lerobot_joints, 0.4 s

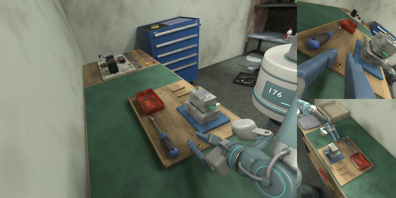R joints -20 67 80 -58 80 -45, 612 -14 890, -4 -90 -43, -97 -6 23, 26. Torso joints 243. Base. Camera 863 238 1317, -29 -77 -57, -87 46 -16
{"j1.pos": -19.5, "j2.pos": 66.9, "j3.pos": 80.4, "j4.pos": -58.3, "j5.pos": 79.7, "j6.pos": -45.1, "grip.pos": 29, "t1.pos": 243.4, "forward.pos": 0.0, "left.pos": 0.0, "turn_left.pos": 0.0}

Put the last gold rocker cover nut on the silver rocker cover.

{"j1.pos": -19.6, "j2.pos": 67.9, "j3.pos": 81.4, "j4.pos": -60.9, "j5.pos": 77.6, "j6.pos": -44.2, "grip.pos": 14, "t1.pos": 243.3, "forward.pos": 0.0, "left.pos": 0.0, "turn_left.pos": 0.0}
